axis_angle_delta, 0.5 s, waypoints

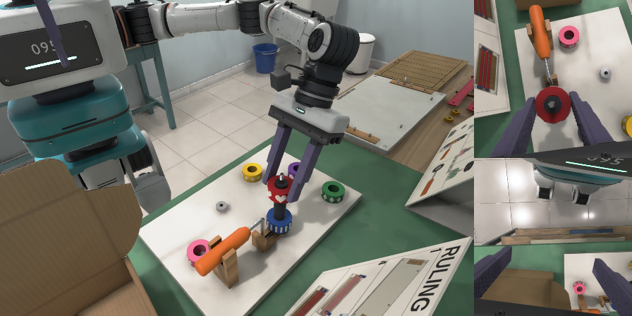R 301 -49 380, 0 0 -100, 0 100 0, 128. L 588 279 152, 5 -38 -92, -99 -11 0, 53. Base. Camera 889 10 549, -67 39 -63, 54 84 -5

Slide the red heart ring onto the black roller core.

left position: 0.0 0.0 -6.1; rotation: -0.44 -0.85 0.27 0.1; gripper: 4.3
